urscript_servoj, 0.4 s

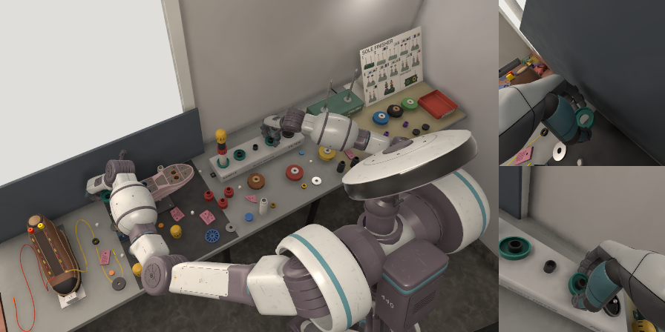R joints 60 38 -53 94 28 -67 47, 788 -184 76, 0 1 -100, 100 0 0, 50, tips 21 21 153, 33 92 155, 9 92 154. L joints 63 38 -32 61 14 -75 79, 870 576 87, 12 -4 -99, -37 -93 -1, 48, tips 21 -23 153, 34 -91 154, 9 -91 154. Torso joints 511. Base. Camera -110 476 1403, 50 -30 -81, -51 -86 1
servoj([1.0466, 0.6561, -0.9198, 1.6321, 0.4910, -1.1706, 0.8143]) # right
rq_move(147) # right
set_thumb([0.021, 0.021, 0.153]) # right
set_index([0.033, 0.092, 0.155]) # right
set_middle([0.009, 0.092, 0.154]) # right
servoj([1.0919, 0.6641, -0.5637, 1.0700, 0.2425, -1.3143, 1.3722]) # left
rq_move(153) # left
set_thumb([0.021, -0.023, 0.153]) # left
set_index([0.034, -0.091, 0.154]) # left
set_middle([0.009, -0.091, 0.154]) # left
set_torso([0.511])
set_base([0.000, 0.000, 0.0000])

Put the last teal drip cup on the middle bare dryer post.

servoj([1.0488, 0.6573, -0.9184, 1.6370, 0.4959, -1.1786, 0.8126]) # right
rq_move(139) # right
set_thumb([0.021, 0.019, 0.153]) # right
set_index([0.033, 0.095, 0.155]) # right
set_middle([0.009, 0.095, 0.154]) # right
servoj([1.0999, 0.7654, -0.5222, 1.2665, 0.3504, -1.4189, 1.2331]) # left
rq_move(185) # left
set_thumb([0.024, -0.058, 0.144]) # left
set_index([0.032, -0.073, 0.150]) # left
set_middle([0.009, -0.075, 0.149]) # left
set_base([0.000, 0.000, 0.0002])
